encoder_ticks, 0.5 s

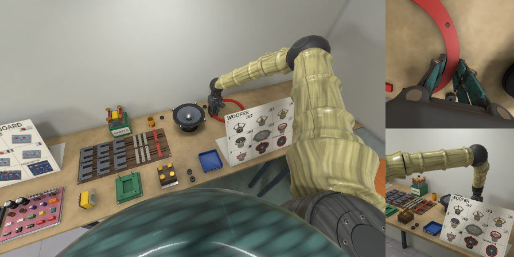R joints 97 40 38 78 -70 -46 25, 815 -415 18, 0 0 -100, -2 100 0, 26. Torso joints 784. Base. Head -19 52. Camera 121 -26 846, 58 -20 -79, -33 -94 0
3153,2507,2481,2930,1253,1526,2334,26,784,0,0,2048,1830,2640

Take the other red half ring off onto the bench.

3153,2507,2481,2931,1253,1527,2335,40,784,0,0,2048,1830,2640
